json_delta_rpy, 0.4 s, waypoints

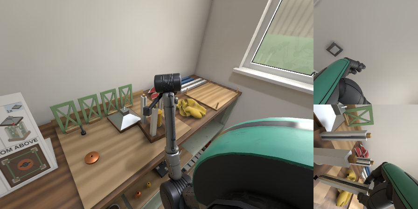R 385 -458 212, -15 -71 -69, 98 -20 -1, 6, tips 18 32 124, 16 60 124, 7 45 63, -10 43 56, -22 42 51. L 464 295 500, 22 -97 2, -97 -22 -8, 96, tips 15 12 123, 21 -106 124, 4 -106 125, -13 -107 122, -28 -104 102. Base. Head -44 30. Camera 111 -63 498, 57 -60 -56, -69 -72 7

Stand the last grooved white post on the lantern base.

{"right": {"position": {"x": 1.6, "y": 0.2, "z": -6.1}, "rotation": {"roll": 1.4, "pitch": 2.1, "yaw": 2.5}, "grip": 0.00, "thumb": {"thumb_x": 2.0, "thumb_y": 28.0, "thumb_z": -12.0}, "index": {"index_x": 4.5, "index_y": -26.0, "index_z": -12.5}, "middle": {"middle_x": 0.0, "middle_y": 0.0, "middle_z": -0.1}, "ring": {"ring_x": -0.4, "ring_y": -0.5, "ring_z": -0.3}, "little": {"little_x": 0.4, "little_y": 0.0, "little_z": -0.1}}, "left": {"position": {"x": 0.3, "y": 0.3, "z": -0.4}}, "base": {"forward": 0.0, "left": -0.1, "turn_left": 0.0}, "head": {"pan": 0.1, "tilt": 0.0}}
